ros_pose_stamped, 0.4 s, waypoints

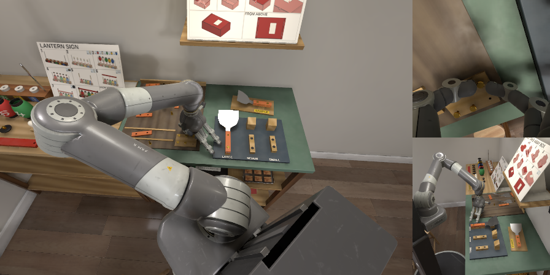R 430 -171 23, -1 0 -100, -96 -28 1, 13, tips 0 -19 157, 30 125 157, 0 17 160, -30 124 158. Base. Head -40 56. Camera -5 111 770, 43 -36 -83, -64 -77 0
pose: {position: {x: 0.4299, y: -0.1707, z: 0.0230}, orientation: {x: 0.801, y: -0.599, z: -0.002, w: 0.004}}
gripper: {position: 0.0128}
thumb: {thumb_x: 0.0000, thumb_y: -0.0193, thumb_z: 0.1574}
index: {index_x: 0.0303, index_y: 0.1251, index_z: 0.1567}
middle: {middle_x: 0.0000, middle_y: 0.0168, middle_z: 0.1599}
ring: {ring_x: -0.0303, ring_y: 0.1242, ring_z: 0.1575}
base: {forward: 0.0000, left: 0.0000, turn_left: 0.000}
head: {pan: -0.690, tilt: 0.973}

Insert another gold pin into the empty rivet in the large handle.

pose: {position: {x: 0.4302, y: -0.1706, z: 0.0233}, orientation: {x: 0.801, y: -0.598, z: -0.001, w: 0.004}}
gripper: {position: 0.0020}
thumb: {thumb_x: 0.0000, thumb_y: -0.0137, thumb_z: 0.1574}
index: {index_x: 0.0303, index_y: 0.1246, index_z: 0.1567}
middle: {middle_x: 0.0000, middle_y: 0.0123, middle_z: 0.1599}
ring: {ring_x: -0.0303, ring_y: 0.1240, ring_z: 0.1578}
